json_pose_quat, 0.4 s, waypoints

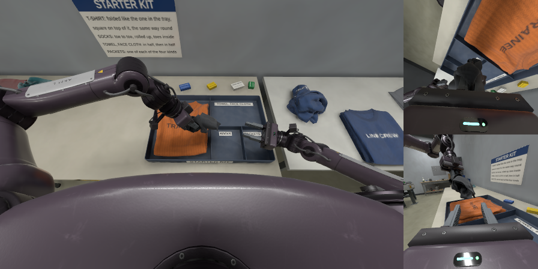R 403 -200 197, 30 95 3, 95 -31 0, 48. L 405 30 236, 5 -49 -87, 87 45 -20, 9. Base. Head 0 63. Camera 118 -1 714, 45 0 -89, 0 -100 0
{"right": {"position": [0.403, -0.200, 0.197], "rotation": [0.421, -0.563, -0.412, -0.579], "gripper": 0.048}, "left": {"position": [0.405, 0.030, 0.236], "rotation": [0.147, 0.485, 0.837, -0.205], "gripper": 0.009}, "base": [0.000, 0.000, 0.000], "head": [-0.001, 1.100]}

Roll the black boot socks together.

{"right": {"position": [0.401, -0.195, 0.199], "rotation": [0.423, -0.560, -0.404, -0.587]}, "left": {"position": [0.405, 0.033, 0.241], "rotation": [0.148, 0.467, 0.845, -0.214]}, "base": [0.000, -0.001, 0.000], "head": [0.001, 1.099]}
